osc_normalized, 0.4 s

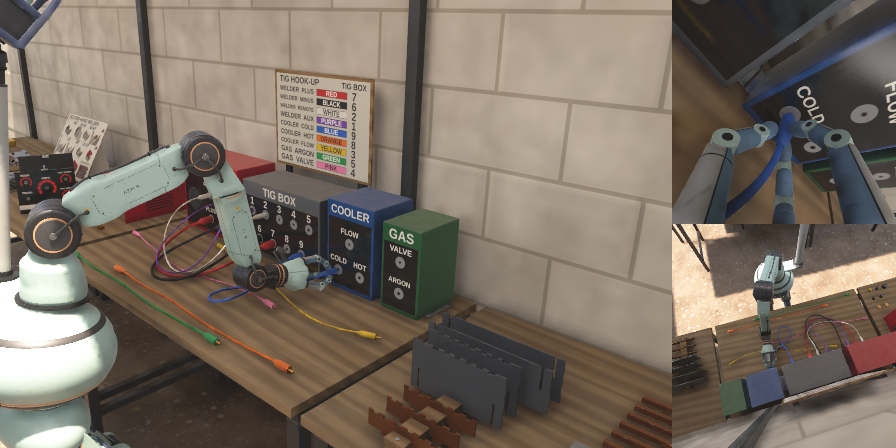R 624 -225 60, 96 -14 -23, -1 -87 49, 16, tips 0 -17 146, 14 8 147, -14 8 147. Base. Camera -529 -1393 782, 68 66 -33, 70 -71 1

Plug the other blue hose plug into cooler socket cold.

[0.004, -0.017, 0.005, 0.004, 0.026, 0.095, 0.75, 0.000, 0.120, -0.082, -0.144, -0.087, -0.125, 0.140, -0.084, -0.127, 0.000, 0.000, 0.000]
